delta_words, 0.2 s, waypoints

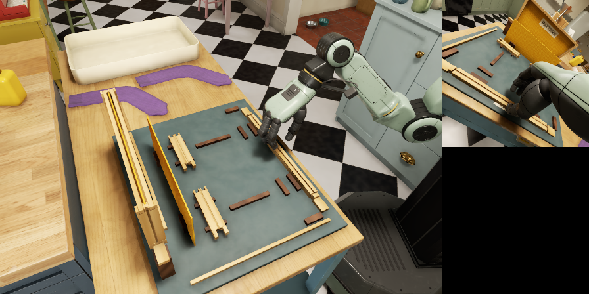R 171 585 583, 0 100 -1, -91 0 -42, 34, tips 20 30 149, 30 82 150, 8 83 150, -13 48 79. Base. Camera 658, 0 73 69, 100 -1 0

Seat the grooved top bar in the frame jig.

R down 1 tipaway 0 open 2t500499500i500502500m500501500r500500500 B500500500
